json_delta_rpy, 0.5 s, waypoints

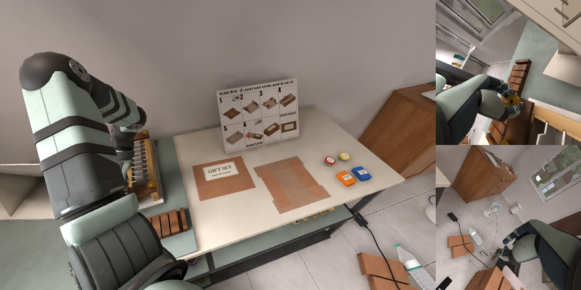R 688 -418 215, 9 -5 -99, 89 -44 10, 6, tips 13 26 105, 13 52 106, 5 37 62, -8 34 55. L 151 525 134, -1 0 -100, 86 51 0, 22, tips 13 -22 104, 20 -55 105, 5 -57 105, -8 -36 47. Base. Head 42 45. Camera 114 56 684, 52 48 -71, 68 -74 0

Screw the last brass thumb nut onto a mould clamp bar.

{"right": {"position": {"x": -0.2, "y": -1.0, "z": -0.5}, "rotation": {"roll": -0.1, "pitch": 0.2, "yaw": 0.0}, "thumb": {"thumb_x": 0.7, "thumb_y": 0.1, "thumb_z": -0.6}, "index": {"index_x": 0.2, "index_y": 0.7, "index_z": -0.7}, "middle": {"middle_x": -0.4, "middle_y": 0.2, "middle_z": -0.6}, "ring": {"ring_x": 0.0, "ring_y": 0.0, "ring_z": -0.6}}, "left": {"position": {"x": -0.2, "y": 0.2, "z": -2.3}, "rotation": {"roll": 0.1, "pitch": -0.1, "yaw": 0.0}, "grip": 0.09, "thumb": {"thumb_x": 0.3, "thumb_y": -12.8, "thumb_z": -3.5}, "index": {"index_x": -0.9, "index_y": 6.2, "index_z": -1.2}, "middle": {"middle_x": 0.2, "middle_y": 6.7, "middle_z": -2.2}, "ring": {"ring_x": 0.0, "ring_y": 0.4, "ring_z": 0.4}}, "head": {"pan": -0.1, "tilt": 0.0}}
